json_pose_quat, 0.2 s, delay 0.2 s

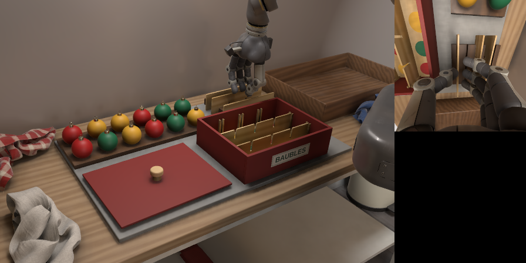R 563 -323 116, 10 -5 -99, 88 -46 11, 8, tips 0 -17 175, 30 15 178, 0 15 178, -30 14 178. Base. Camera 92 783 628, 44 -75 -49, -86 -52 3
{"arm": {"position": [0.563, -0.323, 0.116], "rotation": [0.046, 0.853, 0.519, 0.028], "gripper": 0.008, "thumb": [0.000, -0.017, 0.175], "index": [0.030, 0.015, 0.178], "middle": [0.000, 0.015, 0.178], "ring": [-0.030, 0.014, 0.178]}, "base": [0.000, 0.000, 0.000]}

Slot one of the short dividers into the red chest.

{"arm": {"position": [0.564, -0.322, 0.112], "rotation": [0.050, 0.853, 0.519, 0.030], "index": [0.030, 0.014, 0.178], "middle": [0.000, 0.014, 0.178], "ring": [-0.030, 0.015, 0.178]}}
